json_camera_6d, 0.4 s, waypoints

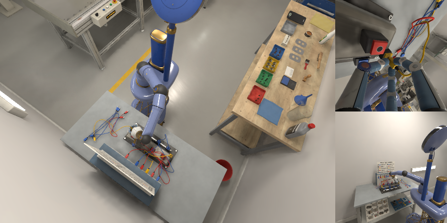R -275 137 1218, -53 -16 83, -51 -72 -46, 14, tips 0 -14 147, 13 7 149, -14 9 150. Base. Camera 1315, 7 -38 -92
{"arm": {"position": [-0.275, 0.137, 1.218], "rotation": [-0.677, 0.674, -0.297, -0.514, -0.721, -0.465], "gripper": 0.014, "thumb": [0.000, -0.014, 0.147], "index": [0.013, 0.007, 0.149], "middle": [-0.014, 0.009, 0.150]}, "base": [0.000, 0.000, 0.000]}

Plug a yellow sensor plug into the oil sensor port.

{"arm": {"position": [-0.275, 0.137, 1.219], "rotation": [-0.677, 0.678, -0.287, -0.517, -0.715, -0.470], "gripper": 0.025, "thumb": [0.000, -0.021, 0.147], "index": [0.019, 0.011, 0.148], "middle": [-0.020, 0.013, 0.149]}, "base": [0.000, 0.000, 0.000]}
